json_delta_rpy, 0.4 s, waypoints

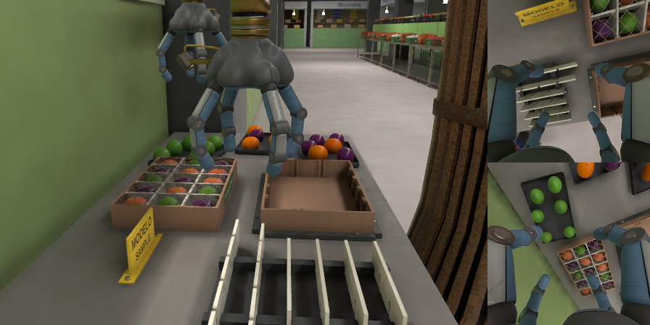R 667 -247 1079, 0 0 -100, 0 100 0, 129, tips 0 -76 179, 73 0 179, 0 73 179, -73 0 179. L 682 290 1003, 0 0 -100, 18 -98 0, 130, tips 0 76 179, 73 0 179, 0 -73 179, -73 0 179. Camera 891 965 1195, -27 -92 -28, -96 28 0

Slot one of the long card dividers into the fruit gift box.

{"right": {"position": {"x": 0.1, "y": -0.2, "z": -0.2}, "rotation": {"roll": 0.0, "pitch": -0.1, "yaw": 0.0}, "grip": 0.59, "thumb": {"thumb_x": 0.0, "thumb_y": 7.6, "thumb_z": 0.0}, "index": {"index_x": -7.3, "index_y": 0.0, "index_z": 0.0}, "middle": {"middle_x": 0.0, "middle_y": -7.3, "middle_z": 0.0}, "ring": {"ring_x": 7.3, "ring_y": 0.0, "ring_z": 0.0}}, "left": {"position": {"x": 5.7, "y": 15.0, "z": -8.4}, "rotation": {"roll": -0.1, "pitch": 0.2, "yaw": 1.3}, "grip": 0.59, "thumb": {"thumb_x": 0.0, "thumb_y": -7.6, "thumb_z": 0.0}, "index": {"index_x": -8.0, "index_y": 0.0, "index_z": 0.0}, "middle": {"middle_x": 0.0, "middle_y": 8.0, "middle_z": 0.0}, "ring": {"ring_x": 8.1, "ring_y": 0.0, "ring_z": 0.0}}}
